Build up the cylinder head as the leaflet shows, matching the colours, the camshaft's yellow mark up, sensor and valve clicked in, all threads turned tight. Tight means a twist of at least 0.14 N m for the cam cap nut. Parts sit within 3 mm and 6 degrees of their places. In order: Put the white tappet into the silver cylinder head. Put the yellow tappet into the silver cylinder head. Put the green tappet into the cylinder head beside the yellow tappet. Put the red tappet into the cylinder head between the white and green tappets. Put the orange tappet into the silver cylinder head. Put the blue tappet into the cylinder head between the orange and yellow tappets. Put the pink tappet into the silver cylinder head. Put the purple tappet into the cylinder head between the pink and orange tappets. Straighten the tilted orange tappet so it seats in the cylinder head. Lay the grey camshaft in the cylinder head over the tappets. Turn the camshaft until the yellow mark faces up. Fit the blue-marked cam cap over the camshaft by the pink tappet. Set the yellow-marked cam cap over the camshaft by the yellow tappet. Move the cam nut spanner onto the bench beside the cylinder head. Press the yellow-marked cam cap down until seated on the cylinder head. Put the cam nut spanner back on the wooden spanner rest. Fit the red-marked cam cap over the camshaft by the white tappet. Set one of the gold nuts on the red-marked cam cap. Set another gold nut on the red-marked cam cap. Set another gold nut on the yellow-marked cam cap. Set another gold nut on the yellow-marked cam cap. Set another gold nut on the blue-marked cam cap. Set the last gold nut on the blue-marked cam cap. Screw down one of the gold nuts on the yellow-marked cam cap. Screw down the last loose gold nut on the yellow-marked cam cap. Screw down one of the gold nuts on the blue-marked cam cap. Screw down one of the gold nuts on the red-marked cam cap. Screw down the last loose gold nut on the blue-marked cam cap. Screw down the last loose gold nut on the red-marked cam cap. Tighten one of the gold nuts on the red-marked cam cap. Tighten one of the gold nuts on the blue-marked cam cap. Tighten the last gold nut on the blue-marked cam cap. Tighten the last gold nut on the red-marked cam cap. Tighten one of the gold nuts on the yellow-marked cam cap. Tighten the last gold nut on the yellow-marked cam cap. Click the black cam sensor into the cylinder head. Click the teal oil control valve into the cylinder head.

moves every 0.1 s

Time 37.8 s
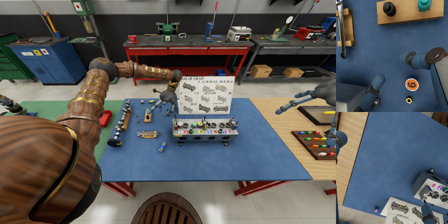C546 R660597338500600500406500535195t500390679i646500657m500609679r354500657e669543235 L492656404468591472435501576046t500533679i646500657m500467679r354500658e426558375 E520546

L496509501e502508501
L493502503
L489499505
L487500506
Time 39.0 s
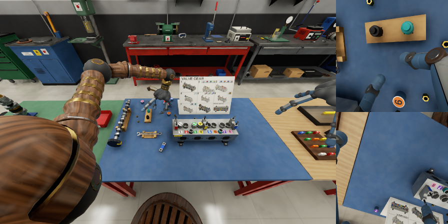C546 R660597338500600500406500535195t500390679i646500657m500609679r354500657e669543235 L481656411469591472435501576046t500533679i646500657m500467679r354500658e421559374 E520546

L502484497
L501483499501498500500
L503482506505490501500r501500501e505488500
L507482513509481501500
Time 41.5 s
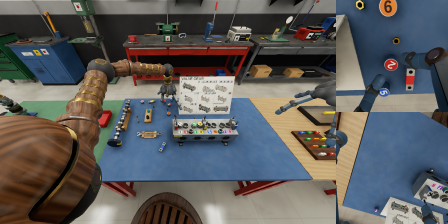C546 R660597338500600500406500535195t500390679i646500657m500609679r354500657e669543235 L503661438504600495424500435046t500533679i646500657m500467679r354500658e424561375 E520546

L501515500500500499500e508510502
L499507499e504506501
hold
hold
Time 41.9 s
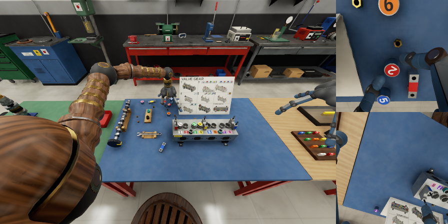C546 R660598338500600500406500535195t500390679i646500657m500609679r354500657e669543234 L503666438505600495424500435046t500533679i646500657m500467679r354500658e425563375 E520546

hold
Lt500497500m500503500
L499500499t500495500m500505500
L499500499t500495500m500505500
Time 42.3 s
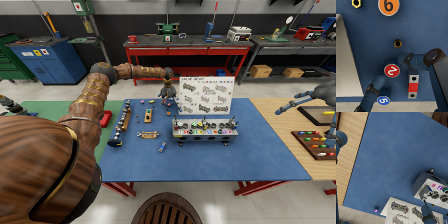C546 R660598338500600500406500535195t500390679i646500657m500609679r354500657e669543235 L503666438505600495424500435039t500529679i646500657m500470679r354500658e425564375 E520546

Lt500495500m500505500
Lt500495500m500505500
Lt500495500m500505500
Lt500495500m500506500
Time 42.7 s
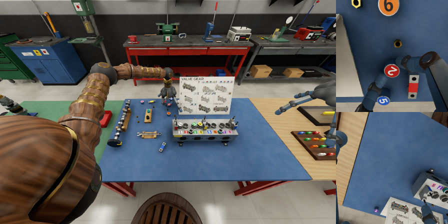C546 R660598338500600500406500535195t500390679i646500657m500609679r354500657e669543235 L503666438505600495424500435028t500523679i646500657m500475679r354500658e425564375 E520546

Lt500495500m500506500
Lt500498499m500503498
L499498499t500495497i496500504m500508495r503500502
L499492499t500494496i493500506m500510494r508500506
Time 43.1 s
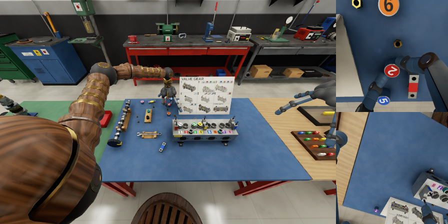C546 R660598338500600500406500535195t500390679i646500657m500609679r354500657e669543235 L503666438505600495424500435025t500522679i644500659m500477679r356500660e425564375 E520546

L499483499i493500506m500509495r508500506
L498472497t500493497i492500506m500510496r508500506
L495463494i492500506r508500506e495479497
L493454484500499500500i492500506r508500505e488471494
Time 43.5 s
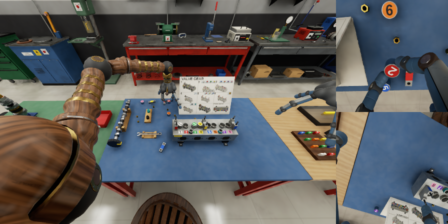C546 R660597338500600500406500535195t500390679i646500657m500609679r354500657e669543234 L502652436505600496424501435025t500522679i635500667m500477679r366500667e422556374 E520546

L493451472i492500505r508500505e482468491
L496453460499497500500i492500505r508500505e480465488
L503458452499495500500i493500504r508500505e484467488
L512466446499494500500i492500504r509500505e490471489
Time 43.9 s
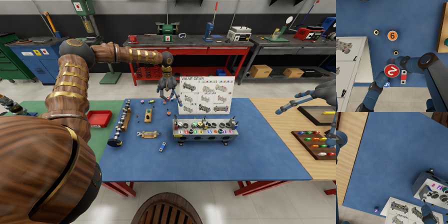C546 R660597338500600500406500535195t500390679i646500657m500609679r354500657e669543235 L502633419505600496428501431025t500522679i626500673m500477679r376501673e413540369 E520546

L520474444499493500500r509499504e498475492
L525481443499493500500i494500503e503487497
L530485443498493499500i494500503r504500502e507499502
L533491444498493499500e514500505
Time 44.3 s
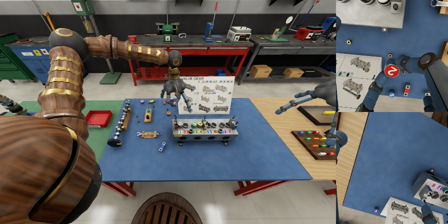C546 R660597338500600500406500535195t500390679i646500657m500609679r354500657e669543235 L514625395505600497436501423025t500522679i618500676m500477679r384500676e412532366 E520546

L534497444499494500500e519507509
L532502445499495500500e519515511
L528508449499497499500
L519513458
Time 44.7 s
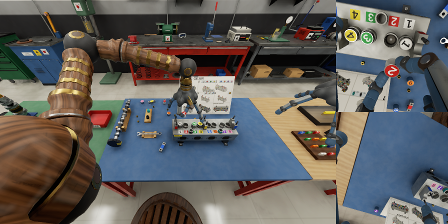C546 R660597338500600500406500535195t500390679i646500657m500609679r354500657e668543235 L527627372506600497441501419025t500522679i616500677m500477679r384500677e420534369 E520546

L510518468
L503518481
L500515492e505509504
L499508498e503505502
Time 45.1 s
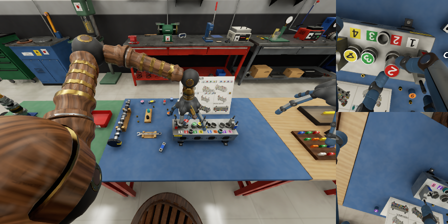C546 R660597338500600500406500535195t500390679i646500657m500609679r354500657e669543235 L529635365506600497441501419025t500522679i616500677m500477679r384500677e423537371 E520546

hold
hold
hold
L498503499500499500500
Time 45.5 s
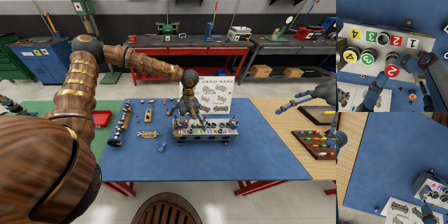C546 R660597338500600500406500535195t500390679i646500657m500609679r354500657e668543235 L529635365506600496441501419025t500522679i616500677m500477679r384500677e423537371 E520546

L499508499
L499510499
L499509500
L498509500
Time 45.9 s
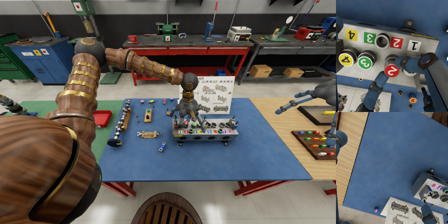C546 R660597338500600500406500535195t500390679i646500657m500609679r354500657e668543235 L529639365506600496442500419025t500522679i616500677m500477679r384500677e424540372 E520546

L498509499
L499506499
hold
hold
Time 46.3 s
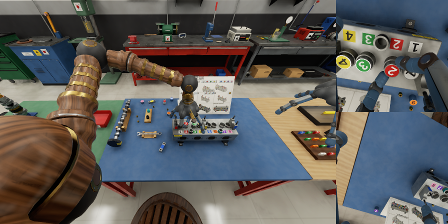C546 R660597338500600500406500535195t500390679i646500657m500609679r354500657e669543235 L529641365506600496442501419025t500522679i616500677m500477679r384500677e424541372 E520546

L498500500t500495498m500507497
L498499500t500498499m500502499
L499498499t500501500m500499500
L499496499t500501500m500499500
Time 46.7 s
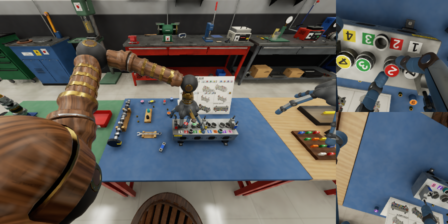C546 R660597338500600500406500535195t500390679i646500657m500609679r354500657e669543235 L529641365506600496442500419028t500523680i616500677m500476680r384500677e424541372 E520546

L499490499t500502500m500499500e501494499
L498484501t500502500m500498500e500491498
L498477507t500506500i507500497m500495500r493500497e498490497
L496474516t500507499i517500491m500493499r483500491e497490496
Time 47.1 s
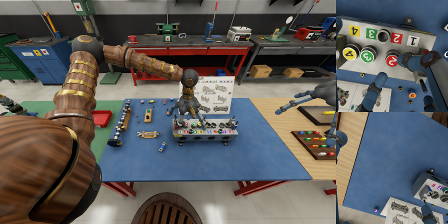C546 R660597338500600500406500535195t500390679i646500657m500609679r354500657e669543235 L529633368506600497442501419035t500528680i620500676m500473679r381500676e423537371 E520546

L491477531500500501500i517500490r480500488e493492496
L483484544501499502500i515500490m500497500r481500487
L473496549501499502500i513500491r486500489
L466508548502499502500i512500491r490500492e483509498
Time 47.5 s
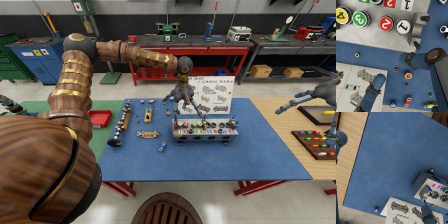C546 R660597338500600500406500535195t500390679i646500657m500609679r354500657e668543235 L520629386503600497442500418043t500531679i639500663m500469679r359500661e418536369 E520546

L462518545502499502500i508500493e485512499
L462525541502499503500e486516500
L467531537i502500498e491520502
L473533533502499501500r499500499
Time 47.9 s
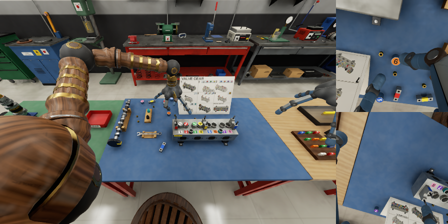C546 R660597338500600500406500535195t500390679i646500657m500609679r354500657e669543235 L506640404501600499443499418043t500531679i645500658m500469679r355500658e411542369 E520546

L481532527
L488528519
L494522509e504515504
L498516502e507509504
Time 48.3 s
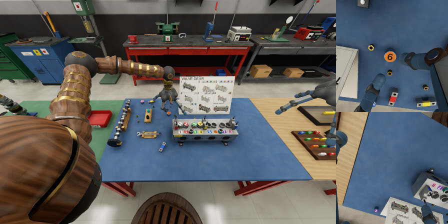C546 R660597338500600500406500535195t500390679i646500657m500609679r354500657e669543235 L501652412500600499444500417043t500531679i646500658m500469679r354500657e410550370 E520546

L500508500
hold
L499499499
hold
L499500499t500501500m500498500
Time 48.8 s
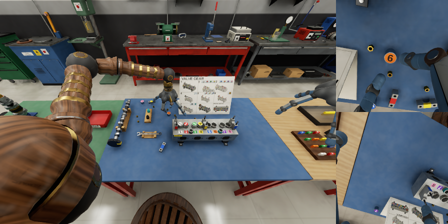C546 R660597338500600500406500535195t500390679i646500657m500609679r354500657e669543235 L501653412500600500444500417043t500531679i646500658m500469679r354500657e410551370 E520546

L500505499
L501511499
L501519498
L501523498500501501500
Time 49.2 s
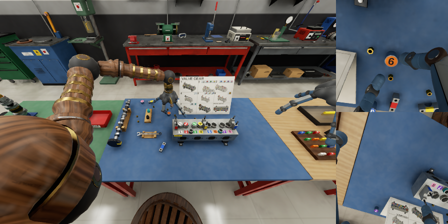C546 R660597338500600500406500535195t500390679i646500657m500609679r354500657e669543235 L502658412500600500444500417045t500532679i646500658m500467679r354500657e411555371 E520546

L500521499e508513504
L500515499e504508502
L499507499e502505501
hold
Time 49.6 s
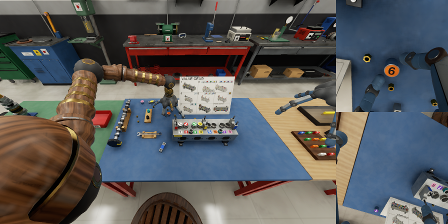C546 R660598338500600500406500535195t500390679i646500657m500609679r354500657e669543235 L502666411499600500443499418046t500532679i646500658m500467679r354500657e412558372 E520546

hold
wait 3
Lt500496500m500505500
L499500499
Lt500496500m500506500
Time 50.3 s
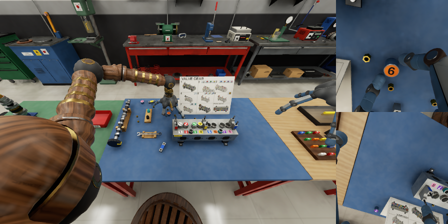C546 R660597338500600500406500535195t500390679i646500657m500609679r354500657e669543235 L502666411499600500443500418040t500529679i646500658m500470679r354500657e412558372 E520546

Lt500496500m500506499
Lt500496500m500506499
Lt500496500m500505500
Lt500496500m500499500
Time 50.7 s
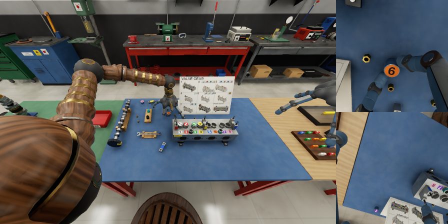C546 R660597338500600500406500535195t500390679i646500657m500609679r354500657e669543235 L502666411499600500443499418029t500525679i646500658m500476679r354500657e412558372 E520546

Lt500496500m500499500
Lt500499500m500503499
L499499500t500497498i496500503m500509497r504500503
L499493500t500496497i492500506m500511495r508500506
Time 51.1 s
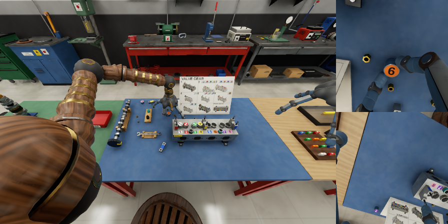C546 R660597338500600500406500535195t500390679i646500657m500609679r354500657e669543235 L502666411499600500443499418027t500523679i645500658m500476679r355500658e412558372 E520546

L500486499t500495497i492500506m500509496r508500506
L505477498t500494497i492500506r508500506
L511470496i492500506r508500506e509484501
L522464494i492500505r508500505e518481503
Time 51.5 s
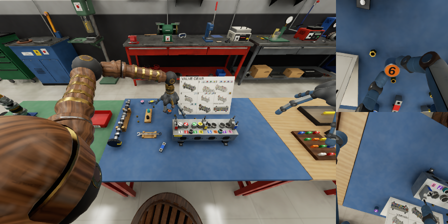C546 R660597338500600500406500535195t500390679i646500657m500609679r354500657e669543235 L505657411500600500443500418025t500523678i635500666m500478678r365500666e413553371 E520546

L532462491i492500505r508500505e523483504
L540462487i492500505r508500505e529484505
L543463483500500500500i493500504r507500504e534484505
L545465479i493500504r507500504e536484504
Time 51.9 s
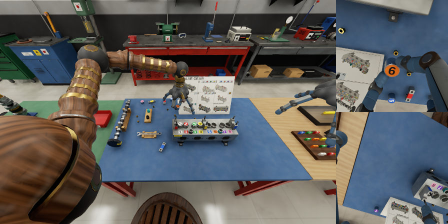C546 R660597338500600500406500535195t500390679i646500657m500609679r354500657e669543235 L521640406499600500443500418025t500523678i625500672m500478678r374500672e425545373 E520546

L546467476i493500504r506500504e539488504
L546470473500501500500i494500503r505500503e540490503
L545474470i494500503r506500503e539490501
L544478468e541492500
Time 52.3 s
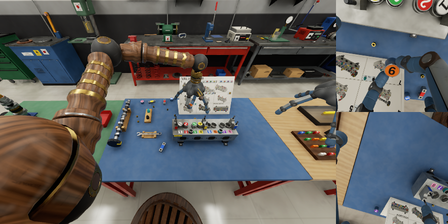C546 R660597338500600500406500535195t500390679i646500657m500609679r354500657e668543235 L541628394499600500443500418025t500523678i618500676m500478678r381500675e441538374 E520546

L544482465e541494499
L544490461500501499500e542497498
L543497460e543500497
L540505462e543506497
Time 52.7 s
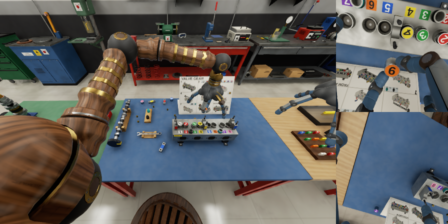C546 R660597338500600500406500535195t500390679i646500657m500609679r354500657e668543235 L561623378499600500442500419025t500523678i616500677m500478678r384500676e458535372 E520546

L535513466e539510497
L526520473499501499500
L517522482
L507519491
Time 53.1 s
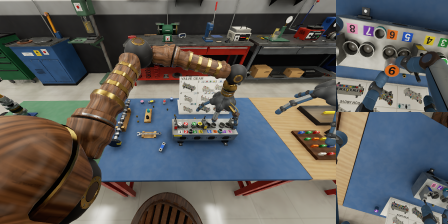C546 R660597338500600500406500535195t500390679i646500657m500609679r354500657e668543235 L573631366499600500441499419025t500523678i616500677m500478678r384500676e471540372 E520546

L502514496
L499507499
hold
hold
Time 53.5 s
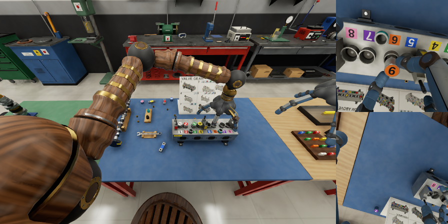C546 R660597338500600500406500535195t500390679i646500657m500609679r354500657e668543235 L574635365500600499441499419025t500523678i616500677m500478678r384500676e472543372 E520546

hold
L500501498
L500504497501500500500
L500506498
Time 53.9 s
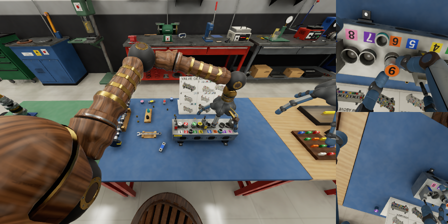C546 R660597338500600500406500535195t500390679i646500657m500609679r354500657e668543235 L575636365500600500441500419025t500523678i616500677m500478678r384500676e473543372 E520546

L499507499e505504500
L498507500e504504500
L498507500e504505500
L499508499
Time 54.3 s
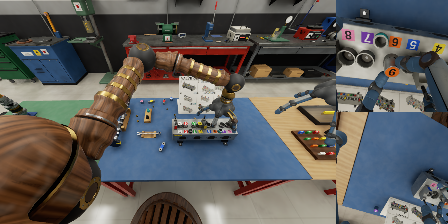C546 R660597338500600500406500535195t500390679i646500657m500609679r354500657e668543235 L575639365499600500441500419025t500522678i616500677m499477678r384500676e473544372 E520546

L499508499
L499506498
L499503498
hold
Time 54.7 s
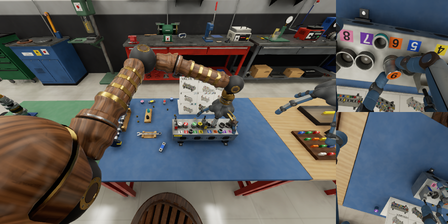C546 R660597338500600500406500535195t500390679i646500657m500609679r354500657e668543235 L575641365499600500441500419025t500522678i616500677m499477679r384500676e473545372 E520546

hold
Lt500498499m501505498
L499500498t500501500m500501500
L499499498m500499500
L499497498t500502500m500498500
